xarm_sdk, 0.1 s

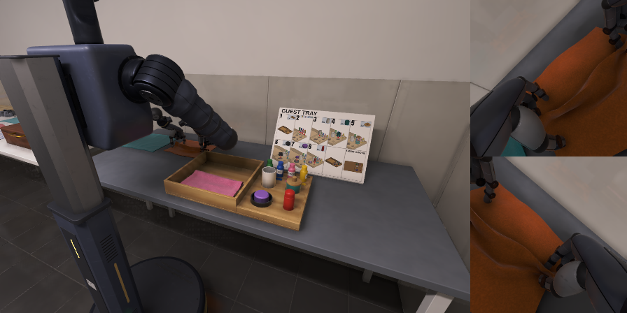R 570 30 18, -2 9 -100, 98 19 0, 2, tips 15 35 124, 16 59 125, 6 43 73, -9 40 65, -22 40 58. L 568 215 23, -6 -8 -99, -97 23 4, 46, tips 15 -5 125, 15 -89 126, 6 -43 74, -9 -40 66, -21 -39 59. Base. Camera -378 -688 534, 79 43 -43, 47 -88 -2
right.set_servo_cartesian([569.8, 30.0, 18.3, -179.9, -5.0, 100.8])
right.set_gripper_position(15)
right.move_thumb(15.1, 34.7, 124.3)
right.move_index(15.7, 59.4, 125.0)
right.move_middle(6.5, 43.4, 72.7)
right.move_ring(-9.5, 40.5, 64.6)
right.move_little(-21.5, 39.7, 58.2)
left.set_servo_cartesian([568.0, 215.4, 22.7, 177.5, -5.6, -103.2])
left.set_gripper_position(406)
left.move_thumb(15.1, -5.1, 124.8)
left.move_index(15.3, -88.9, 125.6)
left.move_middle(5.8, -43.1, 73.8)
left.move_ring(-9.5, -39.9, 65.7)
left.move_little(-21.4, -39.0, 59.2)
base.move(0.0, 0.0, 0.0)

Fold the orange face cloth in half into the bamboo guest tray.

right.set_servo_cartesian([569.8, 30.0, 17.9, -179.9, -5.0, 100.8])
right.set_gripper_position(8)
right.move_thumb(14.8, 35.4, 124.1)
right.move_index(15.7, 57.8, 124.7)
right.move_middle(6.4, 43.5, 72.8)
right.move_ring(-9.5, 40.6, 64.1)
right.move_little(-21.3, 39.5, 57.6)
left.set_servo_cartesian([570.0, 215.8, 22.5, 177.5, -5.6, -103.2])
left.set_gripper_position(407)
left.move_thumb(15.3, -5.4, 124.8)
left.move_index(15.3, -88.5, 125.8)
left.move_middle(5.7, -43.2, 74.1)
left.move_ring(-9.5, -40.0, 66.3)
left.move_little(-21.2, -39.0, 59.3)
base.move(0.1, 0.0, 0.0)
